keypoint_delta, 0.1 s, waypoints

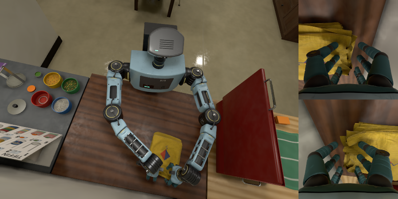R 118 916 -67, 13 97 -19, 26 15 95, 46, tips 19 -31 131, 19 31 131, -19 31 131, -19 -31 131. L 214 916 -93, -21 97 -10, -26 -15 -95, 45, tips 19 30 131, 19 -31 131, -19 -31 131, -19 31 131. Base. Camera 1783, 9 92 38, 99 -10 0

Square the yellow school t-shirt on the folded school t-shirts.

R500500496494492482496502489t500499501i500500500m500500500r500500500 L499499497494491479496502486t500500500i500500500m500499500r500500500 B500500500
